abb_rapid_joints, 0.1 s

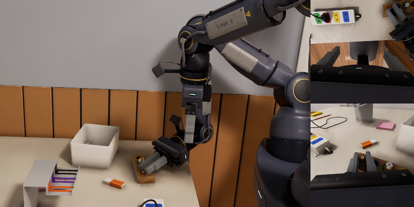R joints -7 63 -20 122 135 73 -5, 487 -55 37, 67 67 -31, 71 -71 0, 17. L joints -36 22 -4 107 -17 63 42, 374 54 216, 0 0 -100, 0 -100 0, 110. Torso joints 529. Camera 387 1010 604, 7 -94 -33, -99 -10 5
T_ROB_R: MoveAbsJ [-7.5,63.0,-20.3,122.2,134.6,73.5,-4.8], vmax, fine, tool0;
T_ROB_R: g_MoveTo 17.2;
T_ROB_L: MoveAbsJ [-35.7,22.0,-3.7,106.7,-17.4,63.4,41.6], vmax, fine, tool0;
T_ROB_L: g_MoveTo 110.0;
Set_torso [529.2];

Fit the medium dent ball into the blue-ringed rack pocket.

T_ROB_R: MoveAbsJ [-7.8,62.2,-20.3,122.6,134.5,73.1,-4.6], vmax, fine, tool0;
T_ROB_R: g_MoveTo 25.2;
